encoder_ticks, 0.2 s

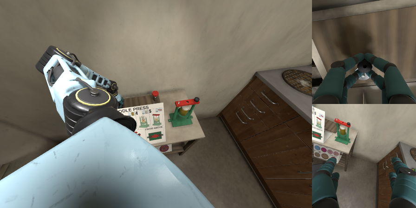R joints 0 59 28 110 -74 84 -154, 456 -334 453, 45 68 -58, 89 -33 31, 112, tips 19 -66 131, 19 66 131, -19 66 131, -19 -66 131. L joints 61 96 -122 81 -69 31 -67, 196 614 66, 0 0 -100, 77 -63 -1, 0, tips 19 8 131, 19 -7 132, -19 -7 131, -19 11 131. Torso joints 863. Base. Head 49 54. Camera 100 56 754, 38 44 -81, 75 -66 0
2044,2721,2371,3296,1206,3008,300,112,19,-66,131,19,66,131,-19,66,131,-19,-66,131,2738,3138,664,2967,1258,2405,1290,0,19,8,131,19,-7,132,-19,-7,131,-19,11,131,863,0,0,2048,2602,2667

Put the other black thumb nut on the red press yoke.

2044,2721,2370,3296,1206,3008,299,112,19,-66,131,19,66,131,-19,66,131,-19,-66,131,2740,3148,691,2993,1218,2426,1380,0,19,2,129,19,3,127,-19,1,127,-19,3,128,864,0,0,2048,2600,2666
